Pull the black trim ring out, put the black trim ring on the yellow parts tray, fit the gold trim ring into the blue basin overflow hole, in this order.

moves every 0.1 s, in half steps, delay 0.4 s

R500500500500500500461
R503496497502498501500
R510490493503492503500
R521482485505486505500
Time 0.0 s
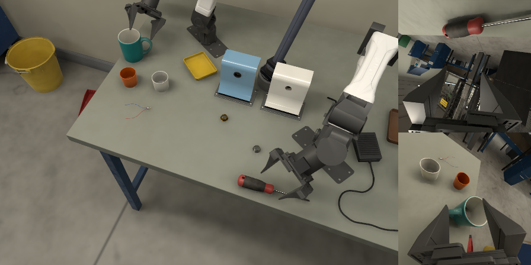C558 R444695468462555426419442499075 L540696332422555469550524417075

R532474476506478508500
R543466466506472508500
R552460463506466510500
R563456461506464510500
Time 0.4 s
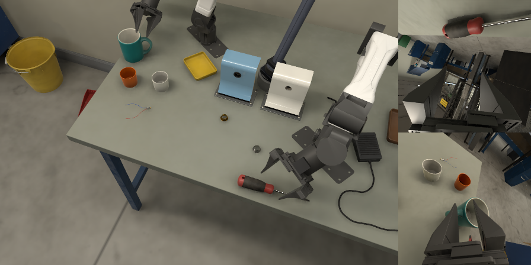C558 R446694467464555425419441495036 L540696332422555469550524417075

R568456465507462510500
R569458469505462512500
R563462474503462511500
R553472473504462509500
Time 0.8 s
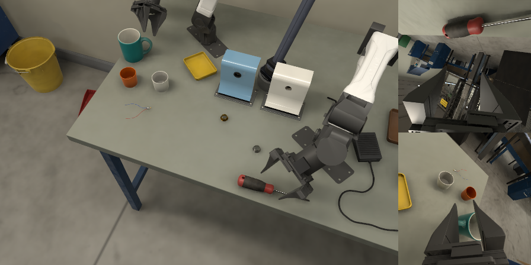C558 R455687460476556421426437478036 L540696332422555469550524417075

R543478471502462507500
R537482471502460507500
R533486472502462507500
R531488471500462508500
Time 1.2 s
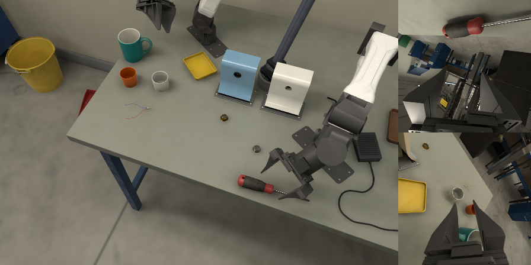C558 R469679454496557418440433456036 L540696332422555469550524417075

R531490469500462508500
R531490469500460508500
R531490471498460508500
R530490473498462508500
